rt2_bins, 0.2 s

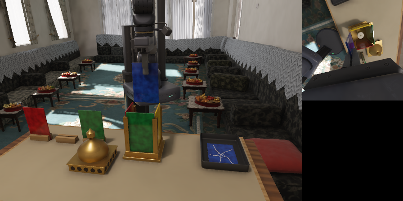R 500 -204 316, 0 0 -100, 81 -59 -1, 3. Base. Camera 1194 -503 474, -86 39 -34, 42 91 -3

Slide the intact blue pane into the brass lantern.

0 128 128 119 128 128 128 255 128 128 128
